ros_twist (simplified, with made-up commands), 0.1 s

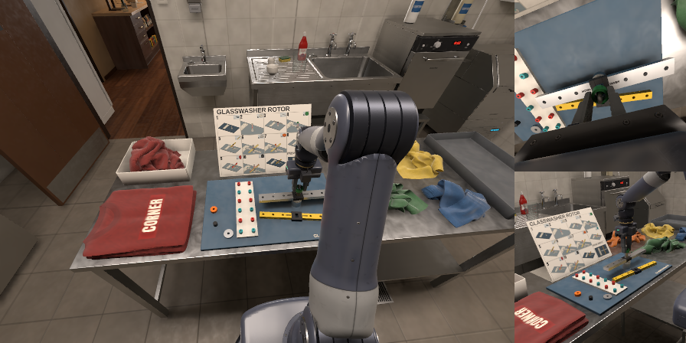R 515 -59 110, 0 0 -100, 0 -100 0, 29. Base. Head -6 45. Camera 22 145 706, 70 -7 -71, -10 -100 0

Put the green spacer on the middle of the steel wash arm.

twist: {linear: {x: -0.001, y: -0.001, z: -0.015}, angular: {x: 0.00, y: 0.00, z: 0.00}}
gripper: {position: 0.001}
cmd_vel: {linear: {x: 0.000, y: 0.000}, angular: {z: 0.00}}
head: {pan: 0.00, tilt: 0.00}
